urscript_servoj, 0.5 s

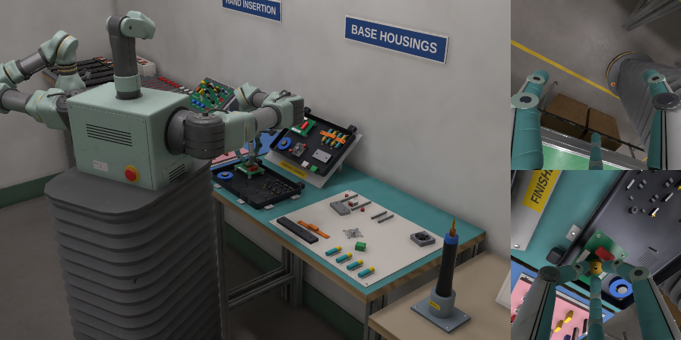R joints 84 13 -94 75 -126 100 49, 559 -41 839, 0 0 -100, -95 30 -1, 21, tips 0 -19 146, 16 9 146, -16 9 146. L joints 113 97 -79 138 -128 151 -72, 219 421 1041, 0 0 -100, 56 -83 0, 142, tips 0 82 147, 71 -41 147, -71 -41 147. Torso joints 329. Base. Camera -1076 -988 1711, 78 44 -44, 48 -88 -2
servoj([1.4654, 0.2347, -1.6421, 1.3162, -2.1928, 1.7469, 0.8564]) # right
rq_move(218) # right
set_thumb([0.000, -0.019, 0.146]) # right
set_index([0.016, 0.009, 0.146]) # right
set_middle([-0.016, 0.009, 0.146]) # right
servoj([1.9780, 1.6865, -1.3731, 2.4160, -2.2261, 2.6392, -1.2507]) # left
rq_move(0) # left
set_thumb([0.000, 0.082, 0.147]) # left
set_index([0.071, -0.041, 0.147]) # left
set_middle([-0.071, -0.041, 0.147]) # left
set_torso([0.329])
set_base([0.000, 0.000, 0.0000])

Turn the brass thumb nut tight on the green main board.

servoj([1.5443, 0.2256, -1.7871, 1.3185, -2.0264, 1.6062, -0.2489]) # right
rq_move(255) # right
set_thumb([0.000, -0.003, 0.138]) # right
set_index([-0.005, -0.003, 0.134]) # right
set_middle([0.005, -0.003, 0.134]) # right
set_base([0.000, 0.000, 0.0003])
